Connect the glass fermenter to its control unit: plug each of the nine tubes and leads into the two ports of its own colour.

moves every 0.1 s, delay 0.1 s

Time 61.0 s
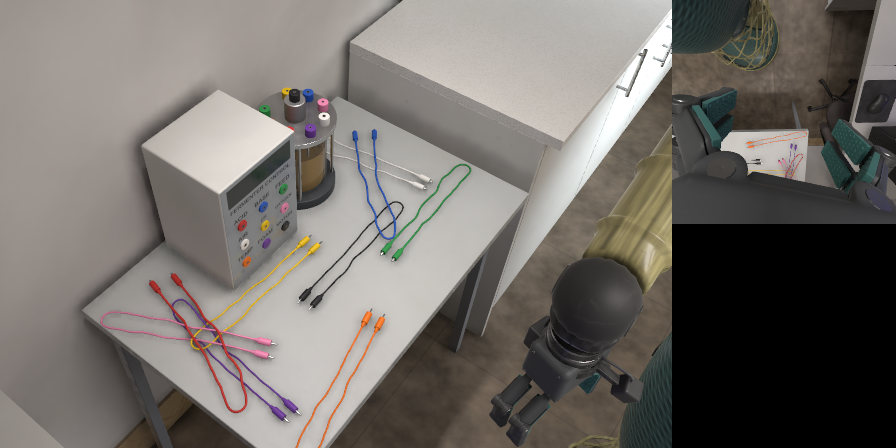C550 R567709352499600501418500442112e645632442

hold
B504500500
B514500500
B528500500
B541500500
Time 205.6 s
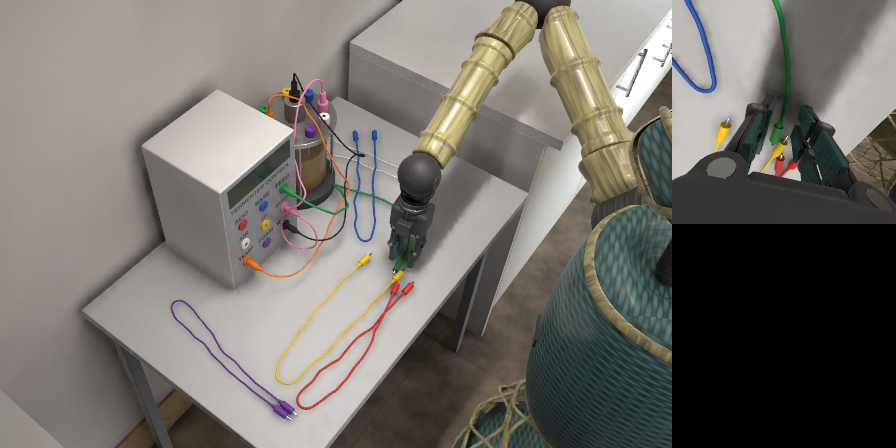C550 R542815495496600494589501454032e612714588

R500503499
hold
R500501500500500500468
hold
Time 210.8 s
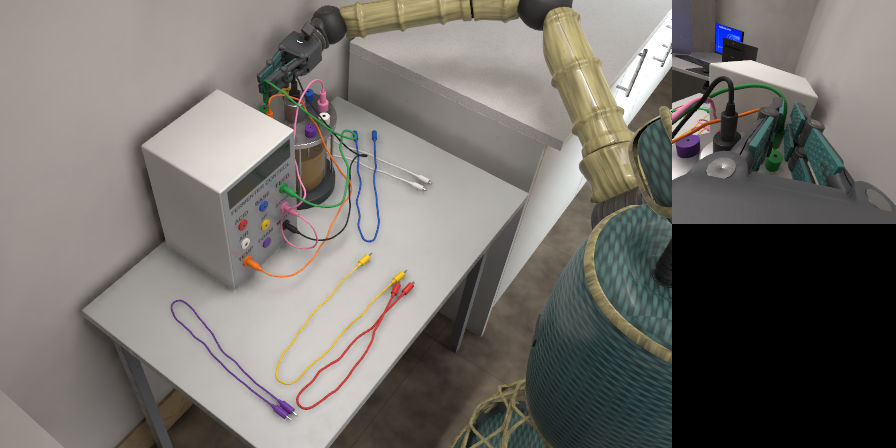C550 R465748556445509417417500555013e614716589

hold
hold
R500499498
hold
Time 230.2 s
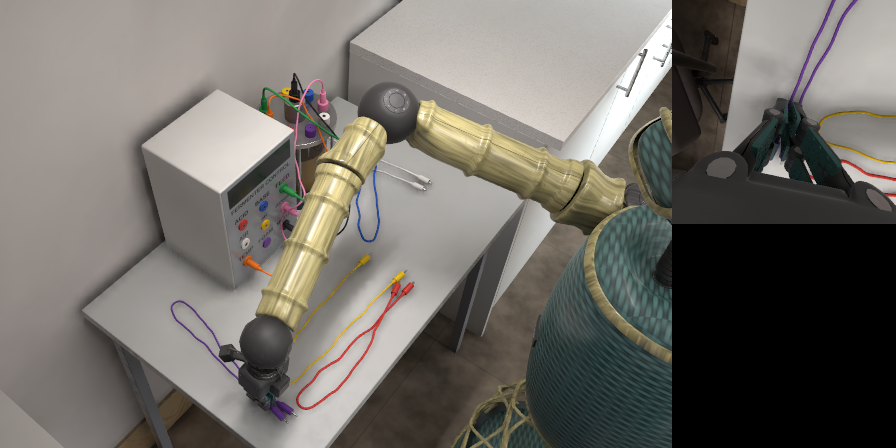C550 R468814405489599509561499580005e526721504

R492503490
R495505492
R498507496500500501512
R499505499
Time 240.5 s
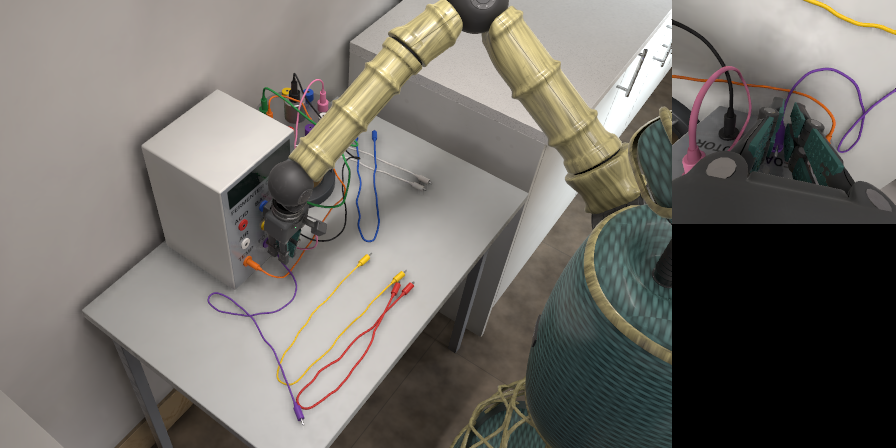C550 R475803486488599509442501419013e566685540

R510500496e503499504
R509500498e504500506
R506500500e503499503
R503500500e502500501
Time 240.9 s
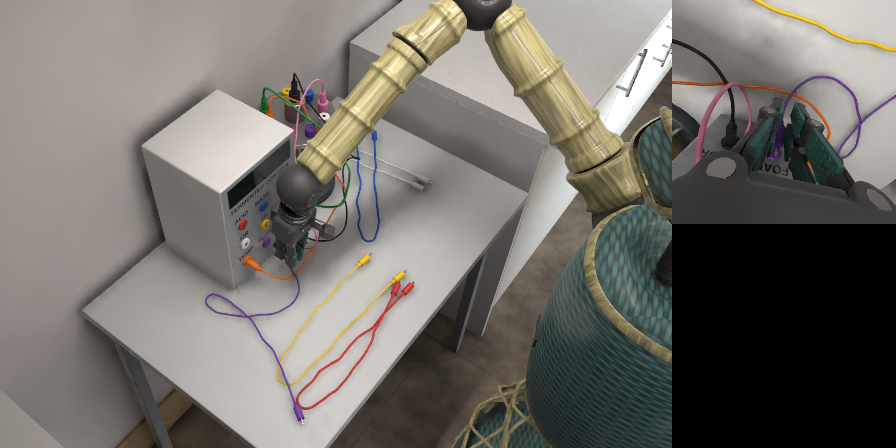C550 R479803484488599509442501419013e567683541

Re501500500
hold
hold
R500499499498500497500
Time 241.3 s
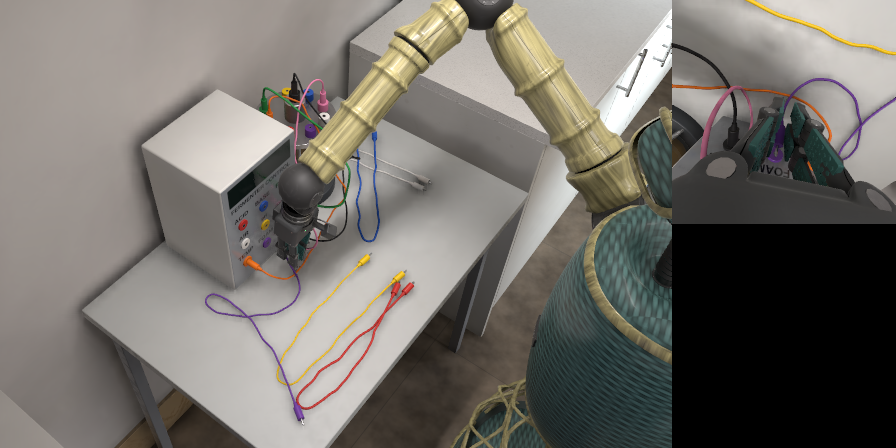C550 R479803484488599509442501419013e568683541

R499498499494500493500
R498497500494500492500
R496496500
R495497500
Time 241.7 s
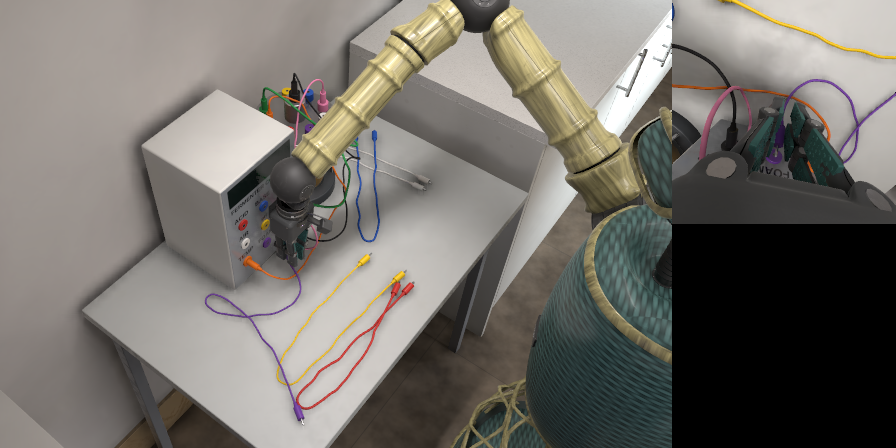C550 R479803484496600503442501419013e567687544

R496499501
R496500503
R496500503
R496499503
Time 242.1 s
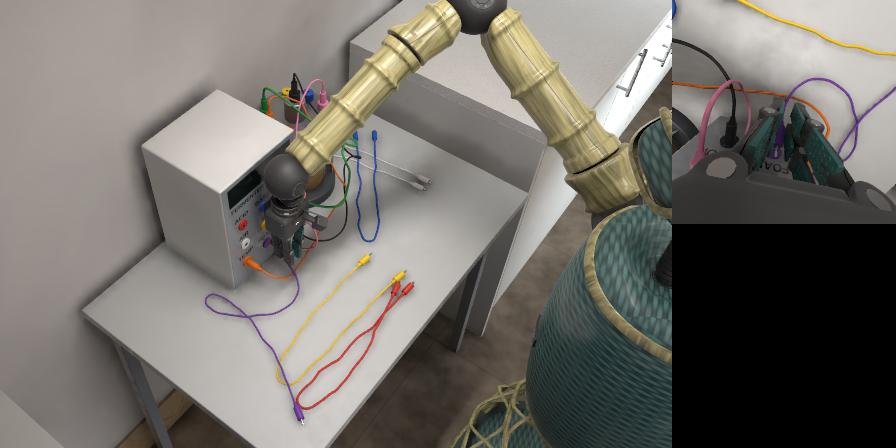C550 R477802485497600503442501419013e566688544

R496500503501501502500
R496501502502501503500
R497500502503500504500
R497500502504500505500
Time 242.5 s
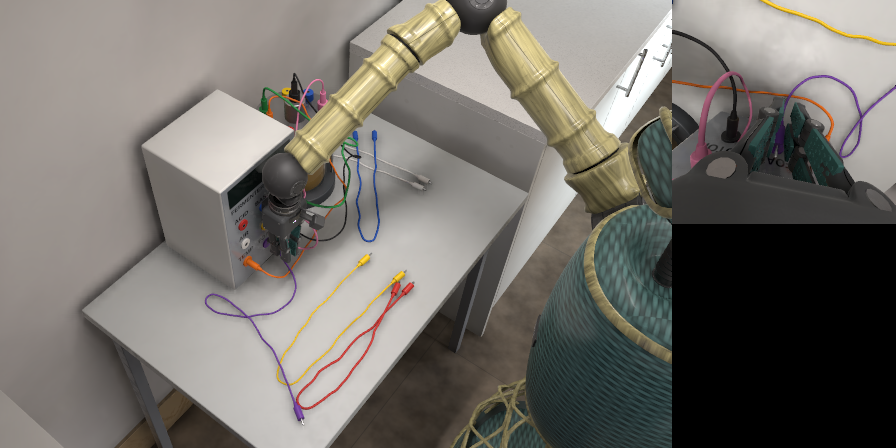C550 R475802486495600504441501419013e566687543

R496500502503500505500
R496500502502500503500e500499499
R496500502
R496500503
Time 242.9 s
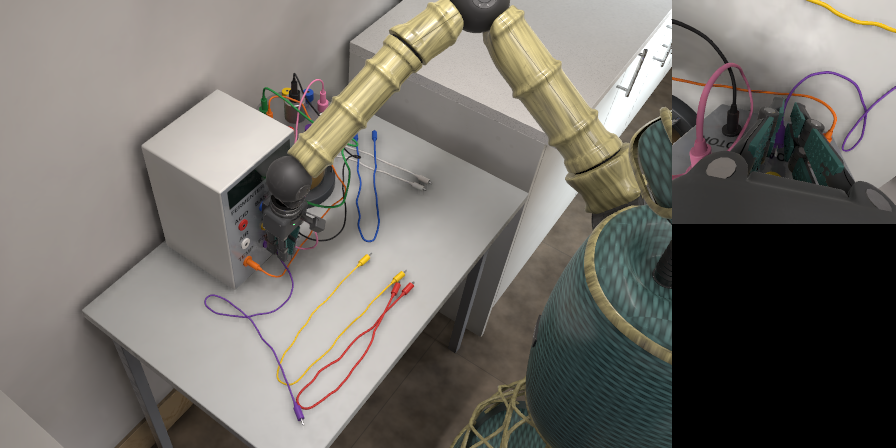C550 R474802487489599509441500419013e566685541

R496500503
R495499504
R494499504
R494499504
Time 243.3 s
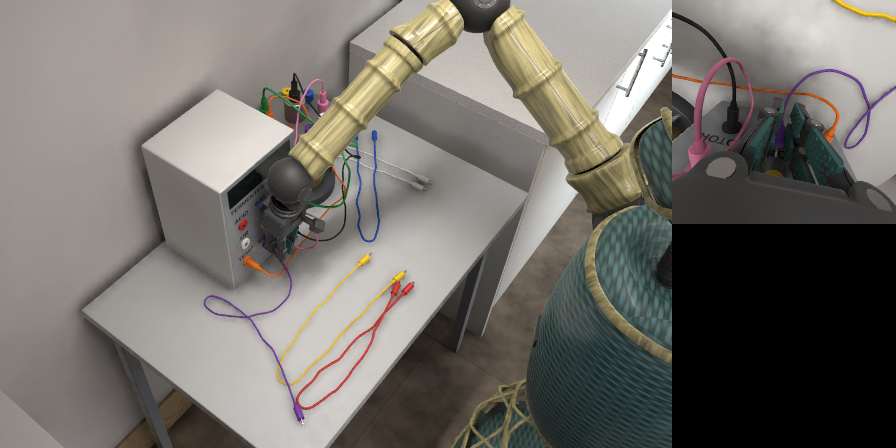C550 R473802488486598511441500419013e566684540

hold
hold
hold
R497499502
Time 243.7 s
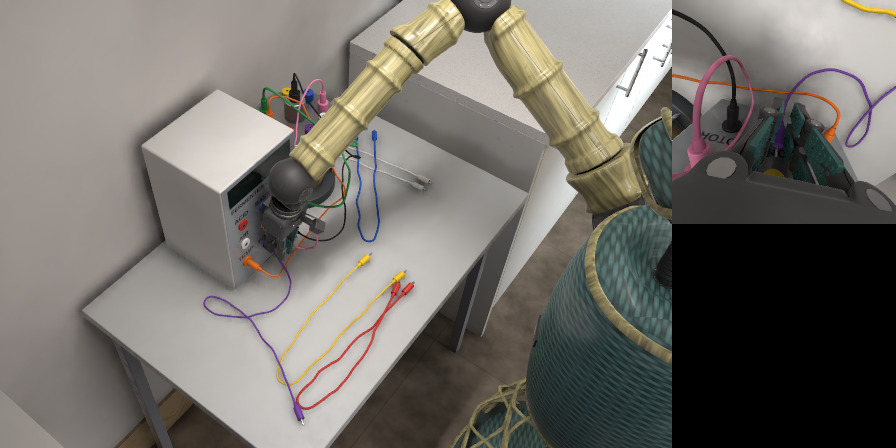C550 R472802488485598511441500419013e566684540

R499499501
R501499499
R503499498
R505500496
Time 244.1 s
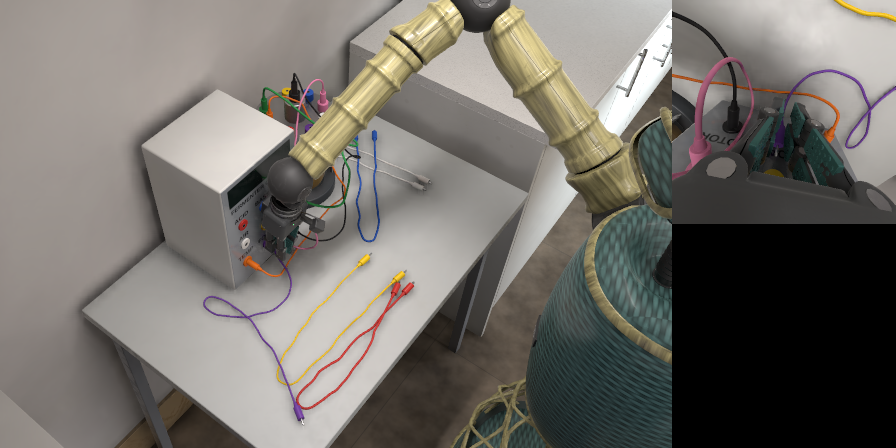C550 R473802488487599510441501419013e566684540

R507500494
R509500493
R511499493e503497501
R511500495
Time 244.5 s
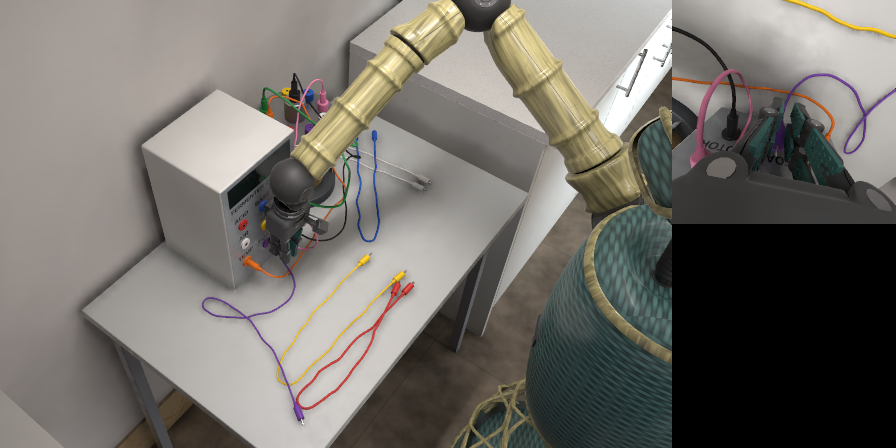C550 R476802485489599509441500419013e567684540

R511500498
R507500499
R503499499
hold
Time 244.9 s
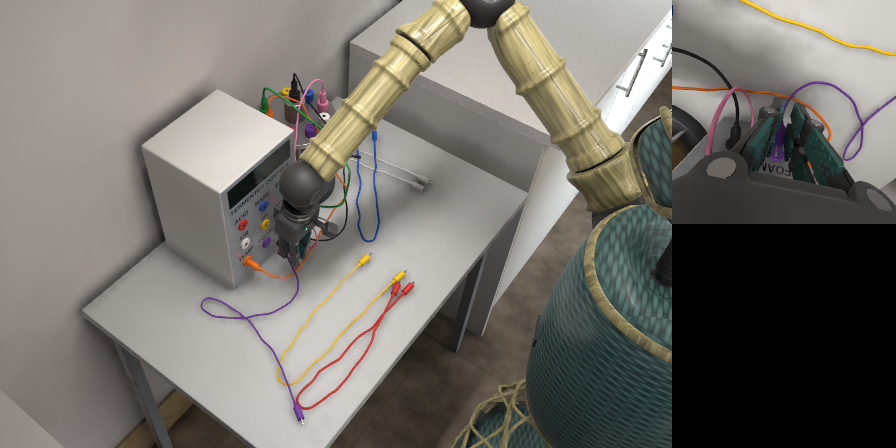C550 R480802484489599509441500419013e568682541

hold
hold
R500499499499499498500
R499499499496499494500
R497499500495500493500
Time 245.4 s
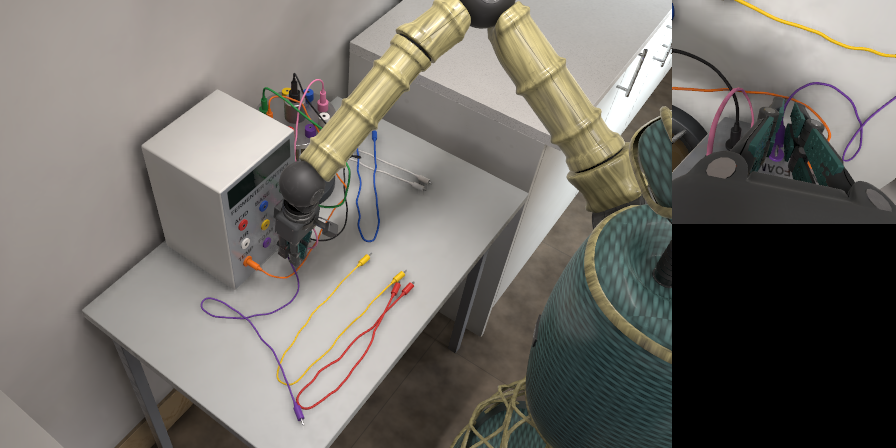C550 R480802484490599508442501419013e568683541

R496499500497500496500
R496498500
R496498501
R496500503
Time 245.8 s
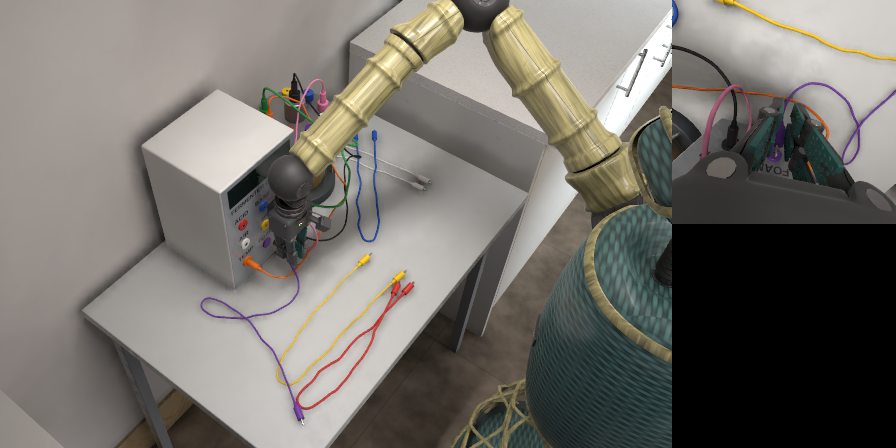C550 R479801484496600503442501418013e567686544

R496501503
R496500503
R496499503e499504503
R496500503501500501500
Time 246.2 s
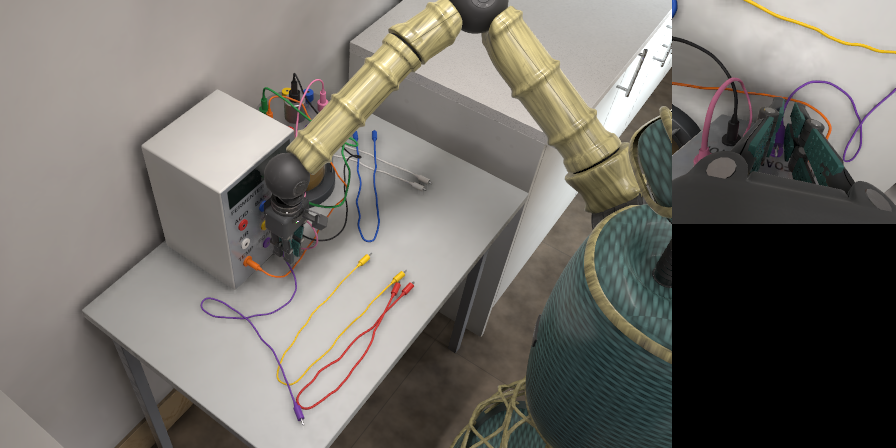C550 R477802485496600503442501419013e566687544

R496501503501500502500
R497500502502500503500
R497500502503500505500
R496500502503500505500
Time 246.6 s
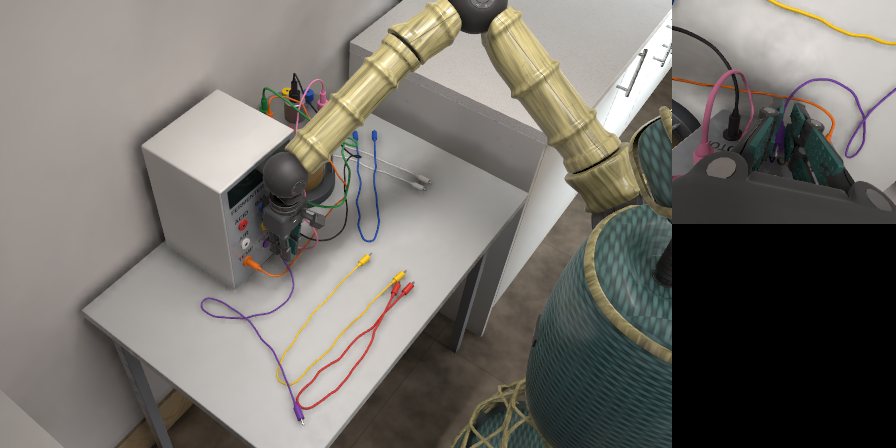C550 R475802487494600505442501419013e566687544

R496500502503500503500
R496500502502500502500
R496500503
R496500503
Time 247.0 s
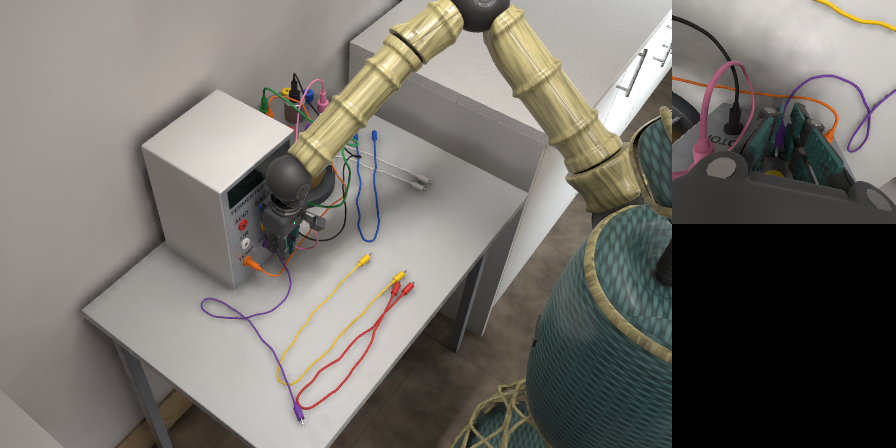C550 R474802488488599509442501419013e566685541

R495499504
R494499504
R493499505
R493498506
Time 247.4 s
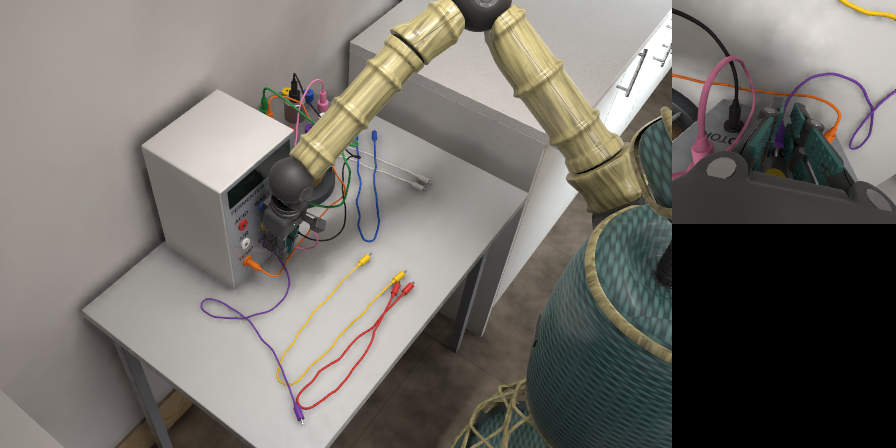C550 R473802488485598511442500419013e566683540

hold
hold
hold
hold
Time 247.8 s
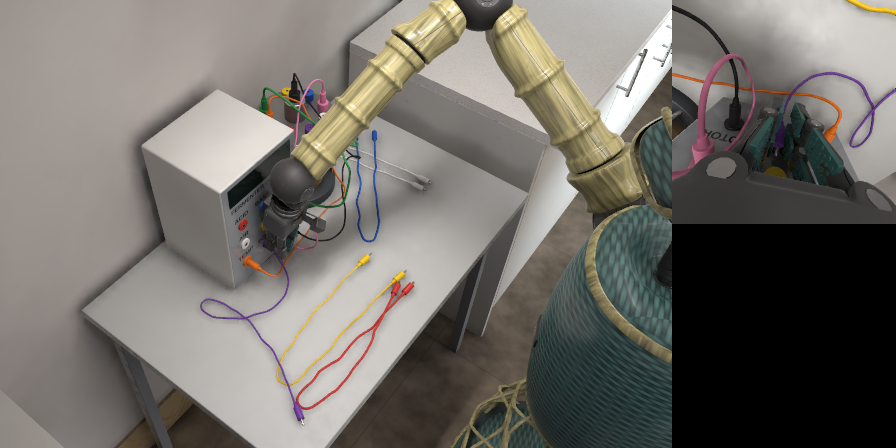C550 R472802488484598512442500419013e567683539

hold
R494500505
hold
hold
